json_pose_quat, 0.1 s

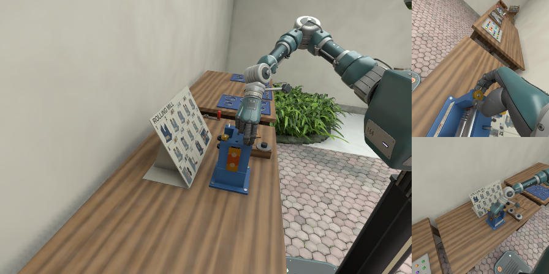R 440 -78 980, 0 1 -100, 15 99 1, 17, tips 16 31 124, 24 63 125, 7 64 125, -10 43 56, -22 42 51. Base. Camera 533 618 1362, 7 -87 -49, -99 -12 8
{"arm": {"position": [0.440, -0.078, 0.980], "rotation": [0.000, -0.073, -0.997, -0.004], "gripper": 0.017, "thumb": [0.016, 0.031, 0.124], "index": [0.024, 0.063, 0.125], "middle": [0.007, 0.064, 0.125], "ring": [-0.010, 0.043, 0.056], "little": [-0.022, 0.042, 0.051]}, "base": [0.000, 0.000, 0.000]}

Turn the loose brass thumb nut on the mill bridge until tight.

{"arm": {"position": [0.440, -0.078, 0.981], "rotation": [0.001, -0.043, -0.999, -0.004], "thumb": [0.016, 0.031, 0.123], "index": [0.025, 0.064, 0.125], "middle": [0.006, 0.065, 0.125], "little": [-0.021, 0.041, 0.051]}}
